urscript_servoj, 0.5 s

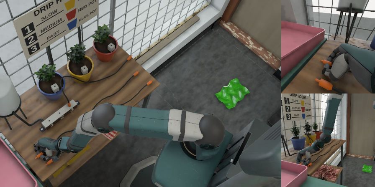R joints -25 89 77 -36 49, 616 301 -3, 13 56 -82, 98 -21 1, 0, tips 18 34 106, 19 56 108, 5 37 70. Torso joints 840. Camera 143 500 1487, 16 -45 -88, -84 -54 12
servoj([-0.4395, 1.5523, 1.3479, -0.6257, 0.8540])
rq_move(255)
set_thumb([0.018, 0.034, 0.106])
set_index([0.019, 0.056, 0.108])
set_middle([0.005, 0.037, 0.070])
set_torso([0.840])

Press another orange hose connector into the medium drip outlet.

servoj([-0.4290, 1.4771, 1.4471, -0.7775, 0.6958])
set_thumb([0.021, 0.058, 0.091])
set_index([0.024, 0.034, 0.091])
set_middle([0.005, 0.037, 0.071])
